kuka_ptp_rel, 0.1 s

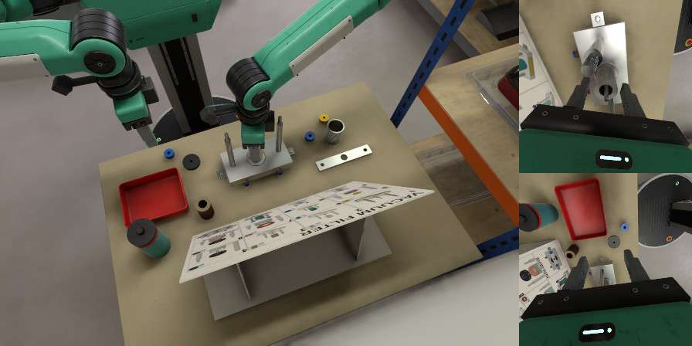R joints 111 35 -98 121 -74 85 -7, 453 -102 216, 0 -1 -100, -100 0 0, 60. L joints 108 31 -117 116 -83 68 150, 494 108 90, 1 0 -100, -94 34 0, 52. Torso joints 593. Base. Camera 888 -3 745, -44 13 -89, 34 94 -3

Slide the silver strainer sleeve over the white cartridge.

L: PTP_REL {A1 0.96, A2 0.36, A3 0.81, A4 0.10, A5 1.26, A6 0.99, A7 -0.46}
